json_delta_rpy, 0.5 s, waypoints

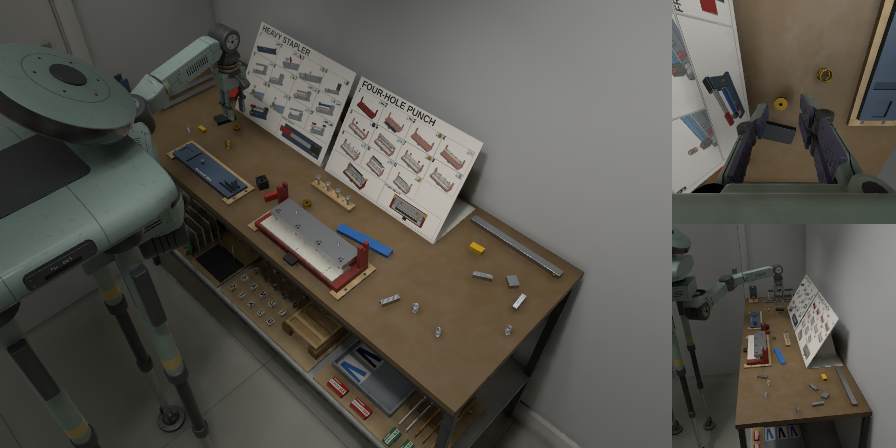R 723 388 92, 0 -1 -100, -100 0 0, 40. Base. Camera -123 -926 1201, 48 49 -73, 71 -70 0

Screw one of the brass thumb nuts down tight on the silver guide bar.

{"arm": {"position": {"x": 5.7, "y": 14.1, "z": -47.9}, "rotation": {"roll": 0.7, "pitch": -0.3, "yaw": 0.0}}, "base": {"forward": -0.1, "left": -0.2, "turn_left": 0.0}}
